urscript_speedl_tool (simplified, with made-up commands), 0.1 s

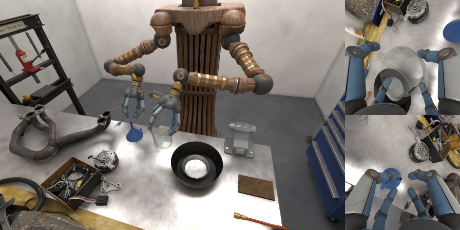R -305 689 843, -23 79 -57, -93 0 38, 50, tips 0 -35 178, 35 0 179, 0 35 179, -35 0 179. L -100 644 673, -41 77 -49, -77 0 64, 110, tips 0 66 178, 91 0 179, 0 -64 180, -91 0 179. Camera 856, -4 64 77, 100 7 0

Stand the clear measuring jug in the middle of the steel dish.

right: speedl(in_tool([0.000, 0.000, 0.000, 0.00, 0.00, 0.00]), a=5)
right: rq_move(190)
right: set_thumb([0.000, 0.000, 0.000])
right: set_index([0.000, 0.000, 0.000])
right: set_middle([0.000, 0.000, 0.000])
right: set_ring([0.000, 0.000, 0.000])
left: speedl(in_tool([0.000, 0.000, 0.000, 0.00, 0.00, 0.00]), a=5)
left: rq_move(130)
left: set_thumb([0.000, 0.000, 0.000])
left: set_index([0.000, 0.000, 0.000])
left: set_middle([0.000, 0.000, 0.000])
left: set_ring([0.000, 0.000, 0.000])
